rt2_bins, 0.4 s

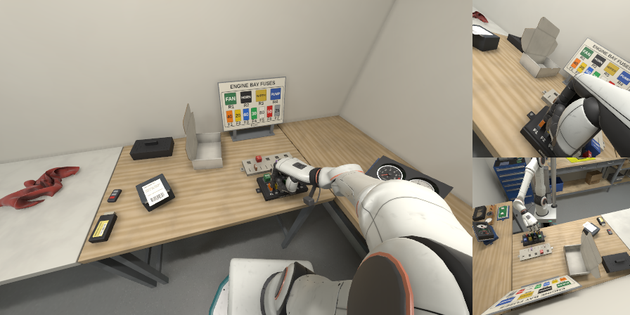R 439 9 80, 16 25 -95, 78 55 28, 0, tips 30 63 114, 25 67 176, 9 62 106, -15 57 94, -31 55 85. Base. Camera 20 159 641, 72 2 -69, 3 -100 0

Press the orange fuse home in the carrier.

0 129 127 143 128 128 128 255 128 128 128 128 127 127 128 128 128 128 128 128 128 128 128 128 128 128
